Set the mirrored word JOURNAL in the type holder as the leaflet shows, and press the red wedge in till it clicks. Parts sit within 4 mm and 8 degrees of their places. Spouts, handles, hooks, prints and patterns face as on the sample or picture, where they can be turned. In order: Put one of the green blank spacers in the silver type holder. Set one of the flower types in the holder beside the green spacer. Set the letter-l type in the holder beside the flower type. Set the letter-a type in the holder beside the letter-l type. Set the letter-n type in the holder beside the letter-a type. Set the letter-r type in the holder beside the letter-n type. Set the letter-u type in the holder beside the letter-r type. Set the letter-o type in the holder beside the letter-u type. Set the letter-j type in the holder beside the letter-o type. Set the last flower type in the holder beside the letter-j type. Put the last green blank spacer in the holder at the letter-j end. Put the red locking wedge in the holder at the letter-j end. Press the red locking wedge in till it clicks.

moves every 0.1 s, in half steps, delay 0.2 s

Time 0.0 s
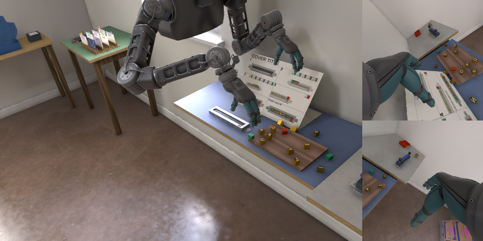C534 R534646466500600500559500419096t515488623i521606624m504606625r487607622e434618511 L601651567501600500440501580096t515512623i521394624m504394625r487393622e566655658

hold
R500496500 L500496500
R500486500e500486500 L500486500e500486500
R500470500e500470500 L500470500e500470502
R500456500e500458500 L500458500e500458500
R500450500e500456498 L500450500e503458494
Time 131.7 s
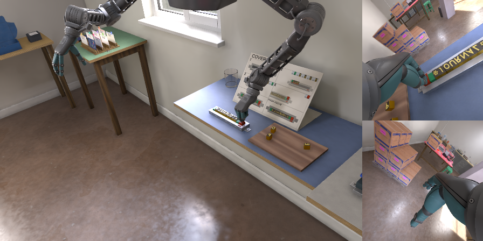C534 R362614547500600500430500428096t515488623i521606624m504606625r487607622e388586653 L546711551501600500580499559000t515459624i520450625m506456571r490459562e608590533

L496512499t500500499i497501499m500500502r500500502
L496504499t500513500i497487500m500500505r500500505
L498496498t500517500i497479501m500500506r500500505
L502490498i497475500
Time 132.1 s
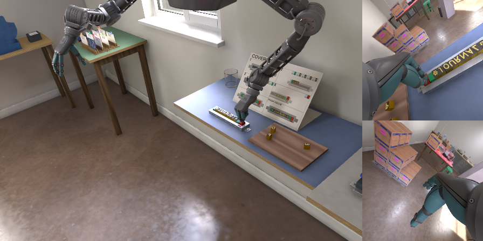C534 R362613547500600500430500428096t515488623i521606624m504606625r487607622e388586653 L545711551501600500580499559000t515461624i519451625m506456570r490459561e608590533

Li497483499m500500501
Li498496499
Li499502500
L500502500i500503501
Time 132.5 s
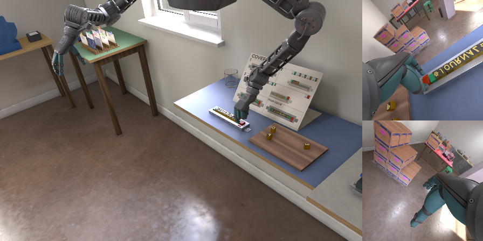C534 R362613547500600500430500428096t515488623i521606624m504606625r487607622e388586653 L545710550501600499580500559019t515476624i515427625m506456574r490459566e608589532

L500506500
L500510500
L498514500e492510500
L500516500e492512500
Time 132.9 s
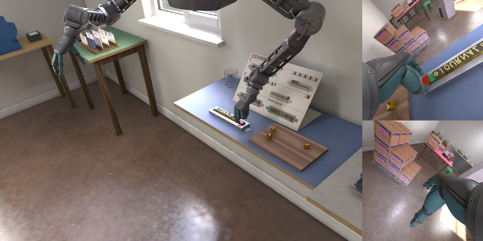C534 R362613547500600500430500428096t515488623i521606624m504606625r487607622e388586653 L545710550501600499580500559019t515477624i515429625m506456574r490459566e608589533

L500514500
L500510500
hold
hold
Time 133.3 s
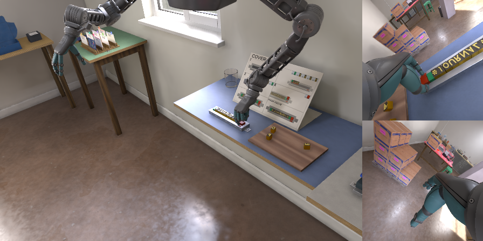C534 R362613547500600500430500428096t515488623i521606624m504606625r487607622e388586653 L545713551501600499580500559019t515477624i515429625m506456574r490459566e607592533

hold
Lt500496501i500505500
hold
Lt500496500i500505500
Lt500494500i500506500
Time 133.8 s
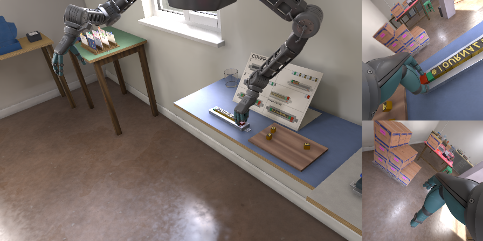C534 R362613547500600500430500428096t515488623i521606624m504606625r487607622e388586653 L545714550501600499580500559016t515475624i515431626m506456574r490459566e606592533

Lt500494500i500506500
Li500501500
Lt501497498i501505498m500500499
Lt501497498m500500498r500500498
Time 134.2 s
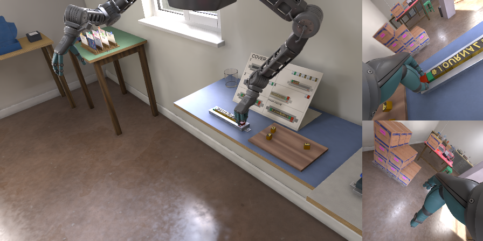C534 R362613547500600500430500428096t515488623i521606624m504606625r487607622e388586653 L545714550501600499580500559011t515471625i515435626m506456574r490459566e606592533

L500500500m500500497r500500497
L500496502t500497499i500505499m500500497
L502494502
L502494500
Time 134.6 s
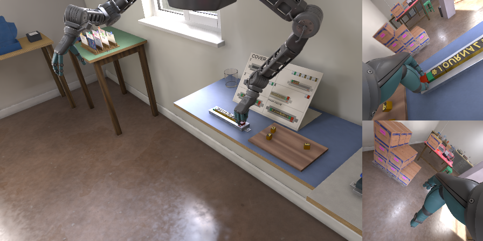C534 R362613547500600500430500428096t515488623i521606624m504606625r487607622e388586653 L545714550501600499580500559011t515472624i515435625m506456571r490459563e607592533

L500494500
Lm500500499r500500499
hold
hold
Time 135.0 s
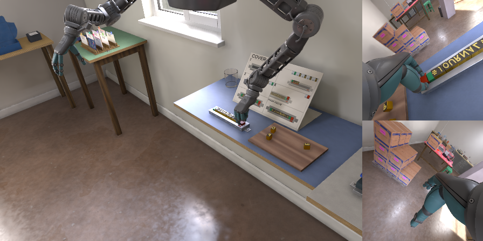C534 R362613547500600500430500428096t515488623i521606624m504606625r487607622e388586653 L545713550501600499580500559011t515471624i515435626m506456570r490459562e607591533

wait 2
Lt500499500i500503500
Lt500499500i500499500
L500496500t500502500i500498500
Lt500504500i500496500
Lt500505500i500495500
Lm500500502r500500501
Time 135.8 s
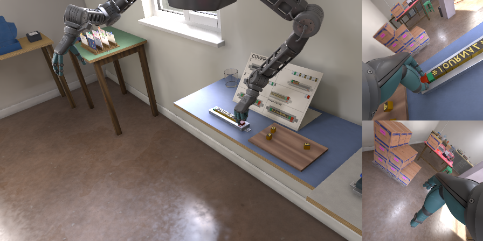C534 R362613547500600500430500428096t515488623i521606624m504606625r487607622e388586653 L545712550501600499580500559014t515473624i515433626m506456570r490459562e607591533

Li500498499r500500503
Lm500501503
Lm500500502r500500503
Lm500500502
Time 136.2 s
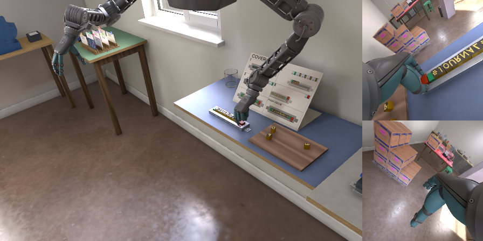C534 R362613547500600500430500428096t515488623i521606624m504606625r487607622e388586653 L545713550501600499580500559019t515477624i515429625m506456572r490460564e607591533

L500492500
L500480500m500500501
L502458498i500501500m500500501
L502432498
L502416498
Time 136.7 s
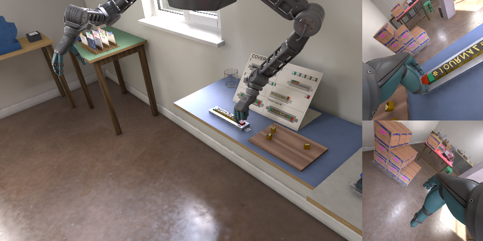C534 R362613547500600500430500428096t515488623i521606624m504606625r487607622e388586653 L545710550501600499580500559019t515477624i515429625m506457574r490460566e608588531

L500410498
L498426500
L500454500
L500478502
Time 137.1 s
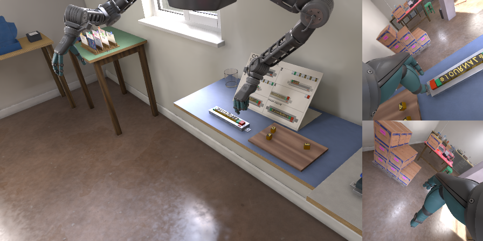C534 R362613547500600500430500428096t515488623i521606624m504606625r487607622e388586653 L545692550501600499581500559019t515477624i515429625m507457574r490460566e612577523

hold
L500498500
hold
hold
